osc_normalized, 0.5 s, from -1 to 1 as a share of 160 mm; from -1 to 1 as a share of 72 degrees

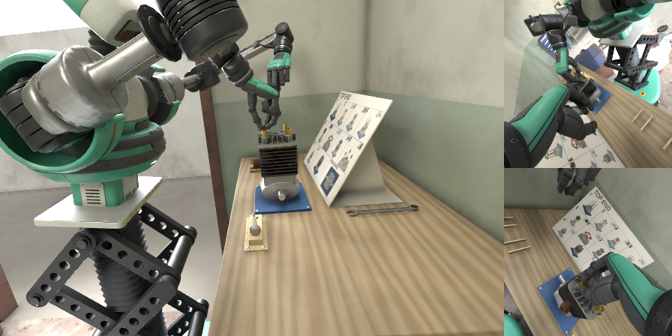R 388 126 214, -1 0 -100, 90 43 -1, 6, tips 13 36 124, 24 58 125, 5 56 123, -10 41 57, -21 41 52. L 442 344 283, 0 0 -100, 34 94 0, 20, tips 15 -30 124, 24 -65 126, 7 -64 125, -10 -40 66, -21 -39 59. Base. Camera 374 -680 347, -4 95 -30, 100 1 -9

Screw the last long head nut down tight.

[-0.005, 0.001, 0.008, 0.002, -0.001, -0.195, 0.86, -0.041, -0.030, 0.002, 0.011, 0.039, 0.007, 0.000, -0.010, -0.007, 0.001, -0.009, 0.000, 0.000, 0.000, 0.000, 0.000, 0.000, 0.000, 0.000, 0.000, 0.000, 0.58, 0.000, 0.000, 0.000, 0.000, 0.000, 0.000, 0.000, 0.000, 0.000, 0.000, 0.000, 0.000, 0.000, 0.000, 0.000, 0.000, 0.000, 0.000]
